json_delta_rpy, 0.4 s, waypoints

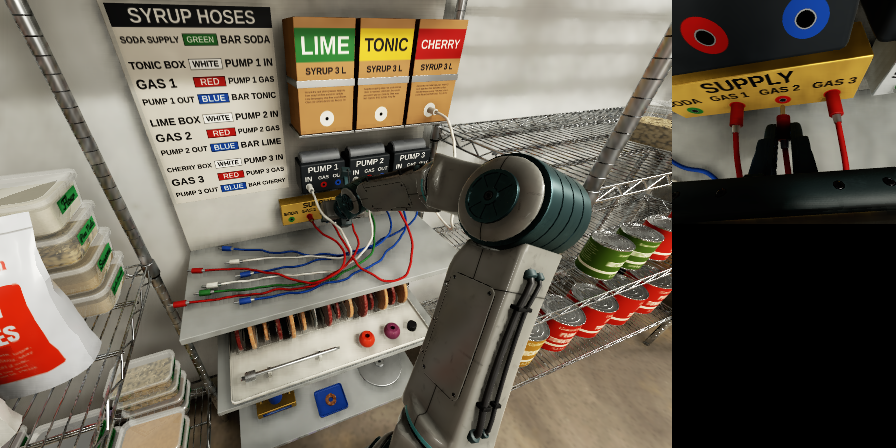R 650 -147 82, 72 2 -70, -6 -99 -10, 13. Base. Head -23 34. Camera 5 115 531, 76 -33 -56, -39 -92 0

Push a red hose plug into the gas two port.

{"arm": {"position": {"x": 19.2, "y": -1.3, "z": 0.1}, "rotation": {"roll": -0.1, "pitch": -0.1, "yaw": -0.1}, "grip": 0.00}, "base": {"forward": -0.1, "left": 0.0, "turn_left": 0.0}}
